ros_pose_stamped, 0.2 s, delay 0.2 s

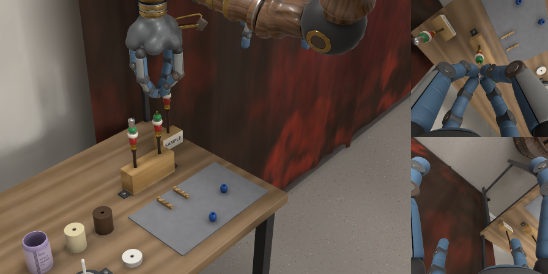R 659 -230 278, 0 0 -100, 0 100 0, 195, tips 0 -110 179, 109 0 179, 0 109 179, -109 0 179. L 667 168 245, 0 0 -100, -94 -33 0, 12, tips 0 16 178, 16 1 179, 0 -16 178, -15 0 179. Camera -237 864 852, 61 -57 -55, -68 -73 0
right_pose: {position: {x: 0.6590, y: -0.2305, z: 0.2779}, orientation: {x: 0.000, y: -1.000, z: 0.000, w: 0.001}}
right_gripper: {position: 0.1954}
right_thumb: {thumb_x: 0.0000, thumb_y: -0.1096, thumb_z: 0.1789}
right_index: {index_x: 0.1094, index_y: 0.0000, index_z: 0.1790}
right_middle: {middle_x: 0.0000, middle_y: 0.1094, middle_z: 0.1790}
right_ring: {ring_x: -0.1094, ring_y: 0.0000, ring_z: 0.1790}
left_pose: {position: {x: 0.6675, y: 0.1684, z: 0.2455}, orientation: {x: 0.815, y: -0.580, z: 0.000, w: 0.001}}
left_gripper: {position: 0.0123}
left_thumb: {thumb_x: 0.0000, thumb_y: 0.0162, thumb_z: 0.1780}
left_index: {index_x: 0.0165, index_y: 0.0005, index_z: 0.1789}
left_middle: {middle_x: -0.0001, middle_y: -0.0157, middle_z: 0.1785}
left_ring: {ring_x: -0.0149, ring_y: 0.0004, ring_z: 0.1786}

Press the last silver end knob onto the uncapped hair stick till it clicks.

right_pose: {position: {x: 0.6594, y: -0.2306, z: 0.2776}, orientation: {x: 0.000, y: -1.000, z: 0.001, w: 0.001}}
left_pose: {position: {x: 0.6677, y: 0.1684, z: 0.2421}, orientation: {x: 0.815, y: -0.579, z: 0.001, w: 0.000}}
left_gripper: {position: 0.0000}
left_thumb: {thumb_x: 0.0000, thumb_y: 0.0131, thumb_z: 0.1759}
left_index: {index_x: 0.0102, index_y: 0.0001, index_z: 0.1760}
left_middle: {middle_x: 0.0001, middle_y: -0.0094, middle_z: 0.1749}
left_ring: {ring_x: -0.0085, ring_y: 0.0002, ring_z: 0.1751}
